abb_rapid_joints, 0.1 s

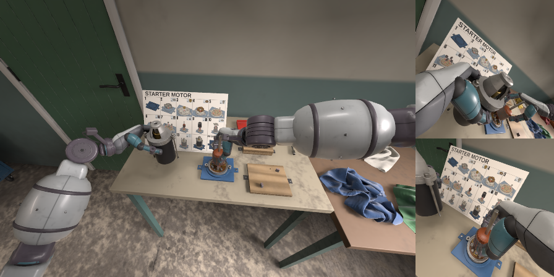R joints 117 44 -110 122 45 -48 89, 644 0 115, -7 29 -95, 97 24 0, 47, tips 22 24 153, 33 91 154, 9 92 154. L joints 25 34 10 117 85 -60 40, 628 234 179, 3 -95 -30, -100 -5 8, 77, tips 13 -11 153, 32 -106 155, 8 -110 155. Torso joints 465. Base. Camera 208 8 610, 72 7 -69, 9 -100 0
T_ROB_R: MoveAbsJ [117.0,43.9,-110.2,121.5,45.0,-47.7,89.4], vmax, fine, tool0;
T_ROB_R: g_MoveTo 46.5;
T_ROB_R: Set_thumb [21.5,24.4,152.6];
T_ROB_R: Set_index [33.4,90.7,154.3];
T_ROB_R: Set_middle [8.6,91.9,153.9];
T_ROB_L: MoveAbsJ [24.7,33.8,9.7,117.3,85.3,-59.7,40.5], vmax, fine, tool0;
T_ROB_L: g_MoveTo 76.7;
T_ROB_L: Set_thumb [12.5,-10.9,152.8];
T_ROB_L: Set_index [32.2,-106.4,154.7];
T_ROB_L: Set_middle [7.8,-109.5,155.1];
Set_torso [465.4];
Set_base [0.0,0.0,0.0];

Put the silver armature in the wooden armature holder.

T_ROB_R: MoveAbsJ [117.0,44.0,-110.2,121.7,44.8,-47.7,89.5], vmax, fine, tool0;
T_ROB_R: g_MoveTo 31.5;
T_ROB_R: Set_thumb [25.8,67.5,138.8];
T_ROB_R: Set_index [31.4,66.9,148.5];
T_ROB_R: Set_middle [7.9,70.1,147.1];
T_ROB_L: MoveAbsJ [24.7,34.0,9.8,117.7,85.3,-59.7,40.8], vmax, fine, tool0;
T_ROB_L: g_MoveTo 62.2;
T_ROB_L: Set_thumb [24.6,-56.9,144.4];
T_ROB_L: Set_index [31.5,-82.4,152.6];
T_ROB_L: Set_middle [8.1,-83.5,150.2];
Set_base [0.1,0.0,0.0];
